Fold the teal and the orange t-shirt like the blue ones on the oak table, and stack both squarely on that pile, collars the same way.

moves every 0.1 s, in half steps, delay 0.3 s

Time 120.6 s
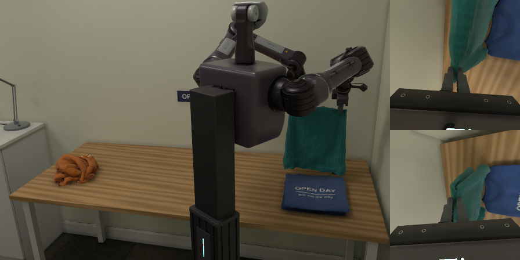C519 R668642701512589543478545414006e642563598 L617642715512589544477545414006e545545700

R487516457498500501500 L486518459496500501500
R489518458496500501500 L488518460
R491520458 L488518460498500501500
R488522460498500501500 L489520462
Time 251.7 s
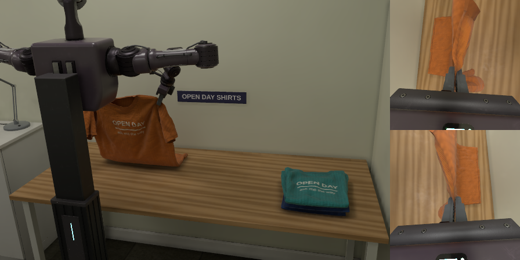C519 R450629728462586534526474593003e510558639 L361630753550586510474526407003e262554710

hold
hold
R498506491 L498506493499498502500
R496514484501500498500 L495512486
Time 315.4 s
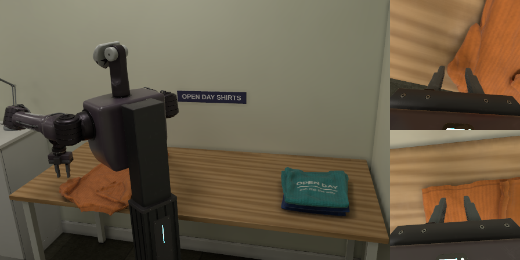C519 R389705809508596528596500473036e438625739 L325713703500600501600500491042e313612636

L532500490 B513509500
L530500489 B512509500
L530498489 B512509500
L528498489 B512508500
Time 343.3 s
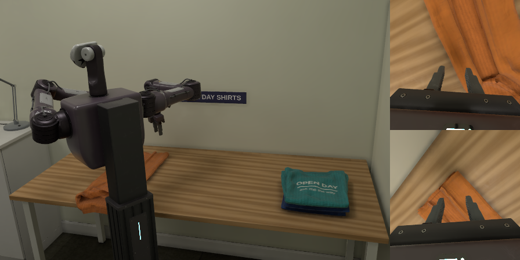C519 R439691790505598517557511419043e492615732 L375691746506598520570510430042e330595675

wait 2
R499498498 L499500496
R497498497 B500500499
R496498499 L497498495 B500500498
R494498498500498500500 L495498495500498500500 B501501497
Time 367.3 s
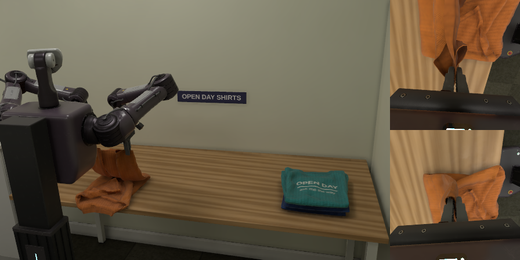C519 R413681691503600508473509404005e467588643 L364681702502600508473509404004e294587690

R489534462506500500500 L490536460507500498500
R489538462507500498500 L489538462507500498500
R491540464505500497500 L489540464507500498500
R492544467504500499500 L490544466507500498500
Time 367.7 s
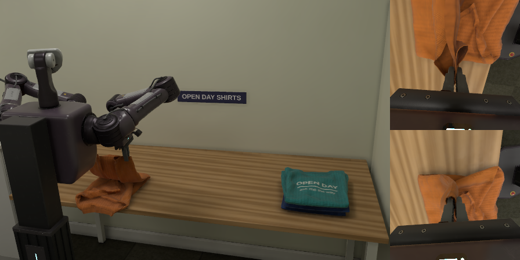C519 R411688684503599513474513405005e469592643 L362688695504599513474513404004e293590692

R492546469506500500500e494522513 L492546469506500500500
R491546471507500498500e489520518 L493546471506500500500
R493546471507500498500 L495546472507500498500
R493548471507500498500 L493548471505500497500
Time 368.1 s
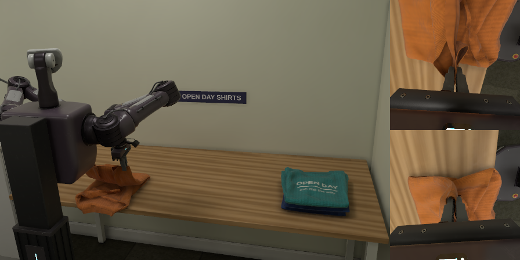C519 R409696677504599516474517405005e469596644 L361696689505598517474518405004e294594693

R495548474 L493548473505500497500
R494544476504500499500 L494544476505500497500e525528507
R495538480504500499500 L495540480504500499500
R496530484504500499500 L498530485504500499500
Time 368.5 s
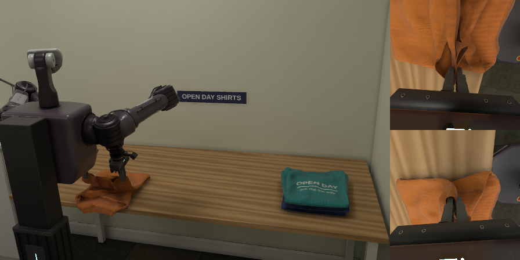C519 R407708671506597522474523406005e466604649 L359708682506597522474522406004e300603696

R497522489 L497520489
R498510493 L498510493
hold
hold
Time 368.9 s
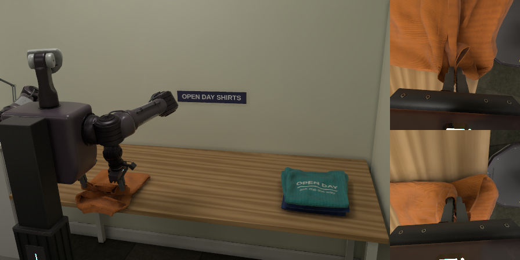C519 R407716667507597524474525407005e464609651 L358716679507597525474526407004e304607697

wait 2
R500498500
hold
R500500500
hold
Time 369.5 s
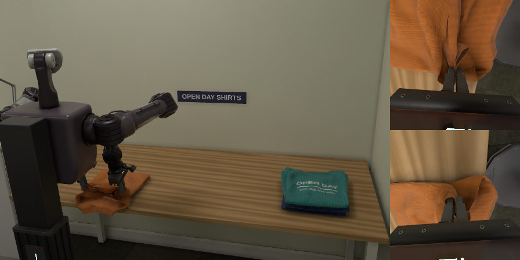C519 R407717666507597525474526407005e464610651 L358717678507597525474526407004e305608697

hold
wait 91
R499502496 L499502498
R498506493 L499506496
R496510493 L498510491
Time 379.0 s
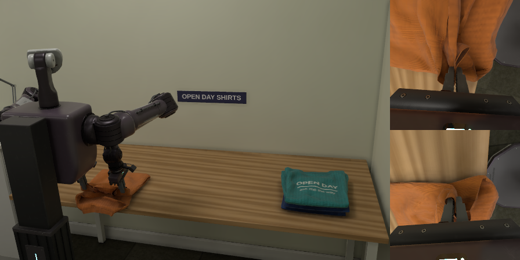C519 R407717667507597525474526407005e464610651 L358717678507597525474526407004e305608697

R496512491e492504508 L497512489
R497514487 L497516487
R495516486 L495518486
R495516486 L495516486
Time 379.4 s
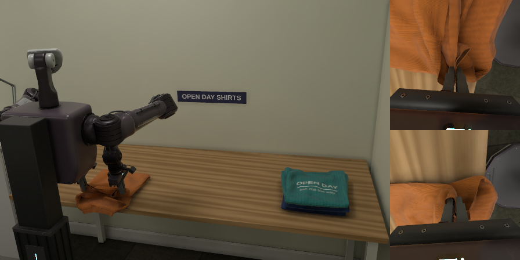C519 R406719666507597525474526407005e464611652 L358719677507597525474526407004e305609697

R497514489 L497512489
R496510491 L498510491
R498506493 L498508493
R499502496
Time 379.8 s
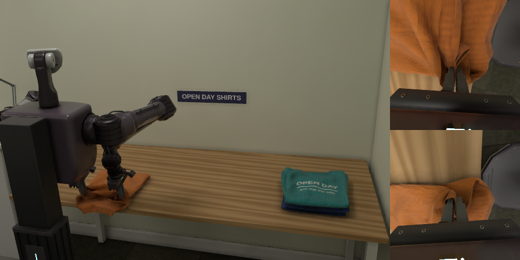C519 R406723663507597525474526407005e462613653 L357723674507597525474526407004e307612698

hold
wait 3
R499500496500500500510 L500498494500500500511
R498500491500500500525 L498498491500500500526
R495498486 L495500486
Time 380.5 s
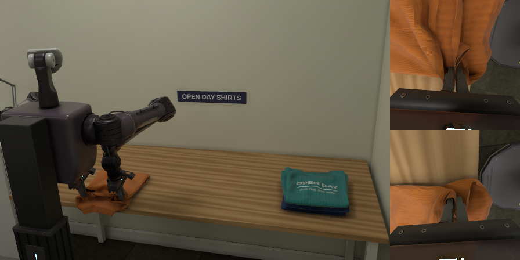C519 R405724662507597525474526407005e462615653 L357724674507597525474526407004e308614698

R494498484 L494500482
R494498484 L496498484
R495500486 L497498487
R496498484 L496498484
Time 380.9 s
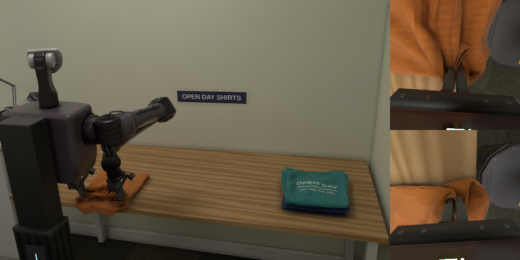C519 R405724661507597525474526407005e462615654 L357724672507597525474526407011e308614698

R495496480 L494498482
R493494480 L493496480
R492492477 L494492478
R494488478 L494486478
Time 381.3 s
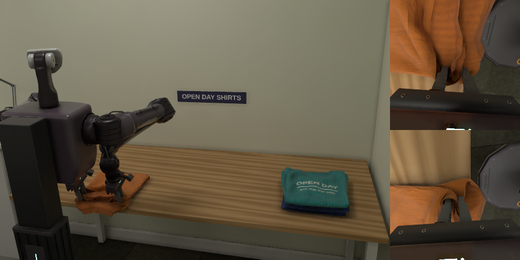C519 R404724657507597525474526407028e460616654 L356724669507597525474526407030e310615698

R495484480498500501500 L495482480498500501500
R495476486496500501500 L496476484496500501500
R496468491494500500500 L497468489496500501500
R499460498494500500500e508464492 L499460498493500502500
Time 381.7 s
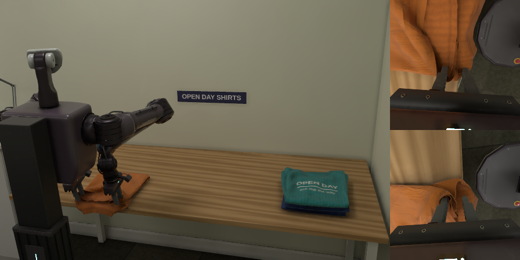C519 R403723653507597525474526407030e459617655 L354723665507597525474526407030e312616698

R501456504493500502500e519460484 L503458505491500502500
R503456513491500504500e525462478 L505458514491500502500
R505460520491500502505 L505460520491500504505
R507466527491500502500 L508464525491500504500
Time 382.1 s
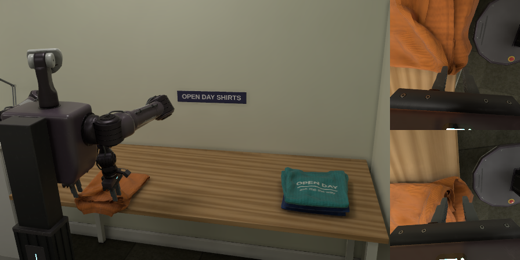C519 R402716651506598521474521406030e460612654 L354716663506598521474521406030e310611698

R507472527491500502500 L507472527493500502500
R504484516 L504484518496500501500
R501494504
hold
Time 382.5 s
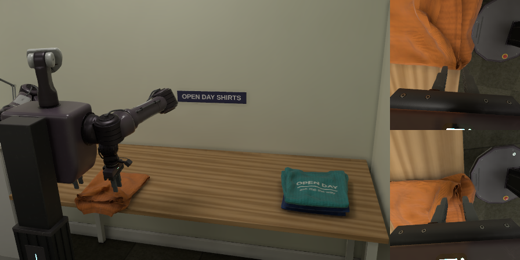C519 R404707656504599514474515405031e465604650 L355707667504599514474514405030e302603696

hold
hold
hold
hold
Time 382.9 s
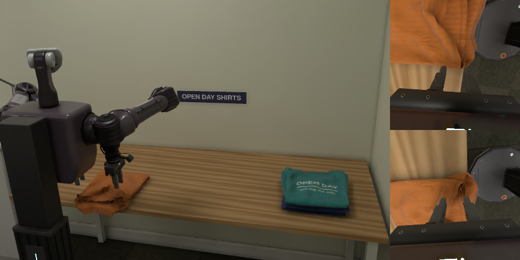C519 R404705658504599512474512404035e467603648 L356705670503599512474512404035e299601696

hold
L499500498
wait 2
R503500511498500501500 L503500511
R508498525 L506498524498500501500
R512496539496500501500 L511496538496500501500
R515496552496500501503 L513496551496500501503
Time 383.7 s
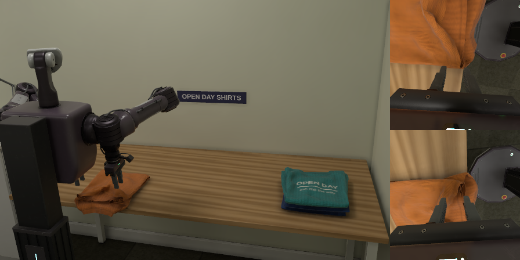C519 R404705658503599512474512404035e467603648 L356705670503599512474512404035e299602696

R517496560495500503500 L515496560493500502500
R520494565493500502504e498494499 L515494566493500502504
R521494568493500502500e490490506 L517494569493500502500
R519494569493500502500 L517494569493500502505
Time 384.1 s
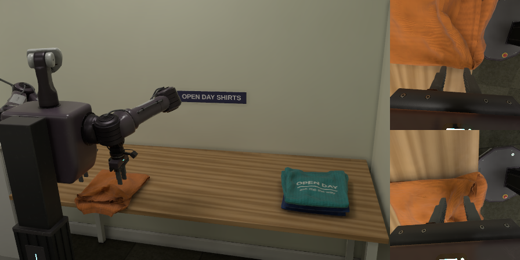C519 R407705669502600508473509404035e469602646 L358705680502600508473508404035e296601695

R519494569494500500500 L517494567494500500500e518494501
R521496568494500500500 L517494567496500501500
R522502566493500502500 L517500569495500503500
R520506565493500502500 L517508567493500502500
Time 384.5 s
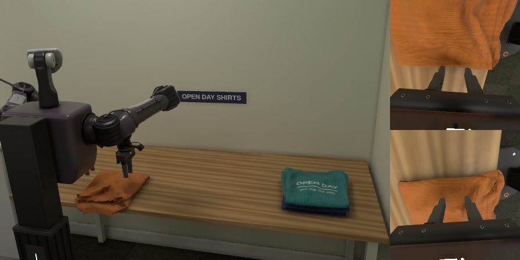C519 R412704684500600502473502404039e468601647 L362704695501600502473502404040e296601695

R520510565495500503500 L519512567493500502500
R520512565495500503500 L519512567493500502500
R520512565494500500500e449514536 L517512567493500502500
R520512565494500500500e440512538 L515512566493500502500
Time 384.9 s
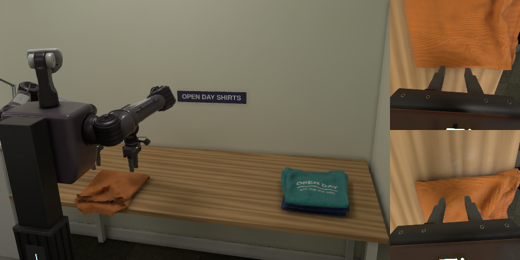C519 R416705700499600496473496404039e462602651 L366705711499600497473497404040e302601696

R516518562496500501500 L514518562494500500500
R516526556496500501500 L515526558496500501500
R513536543496500501500 L512536547498500501500
R511540530 L508540531
